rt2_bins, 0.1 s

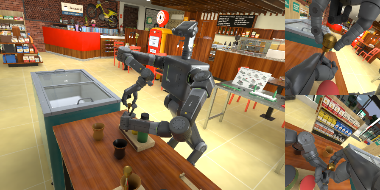R 368 11 235, 5 6 -100, 99 -10 4, 19, tips 16 29 124, 24 63 125, 5 64 125, -11 43 56, -22 42 51. L 313 -14 119, -79 -35 -50, -39 92 -3, 0, tips 35 -65 102, 21 -42 63, 5 -40 64, -10 -38 59, -23 -38 56. Base. Camera 705 893 703, -40 -83 -38, -91 39 10

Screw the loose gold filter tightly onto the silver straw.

0 128 128 128 130 129 87 243 128 128 128 128 128 128 128 128 128 128 128 128 128 128 128 128 128 128 128 128 128 255 128 128 128 128 128 128 128 128 128 128 128 128 128 128 128 128 128 128
